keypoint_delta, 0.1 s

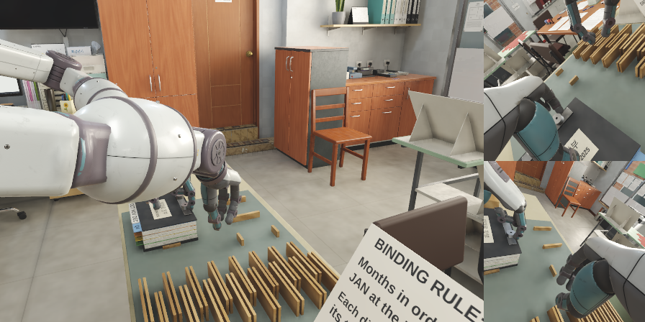R -57 415 734, -4 100 6, 46 -3 89, 14, tips 21 41 153, 33 75 154, 9 75 154. L -208 464 912, -4 100 -1, -100 -4 -3, 49, tips 22 -12 153, 21 -108 154, 9 -54 93. Base. Camera 1351, -1 34 94, 100 2 0

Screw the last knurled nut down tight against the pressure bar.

R500500500i500500500m500500500 L484500495504500501495500501t500500500i500505500m500500499 B500500500
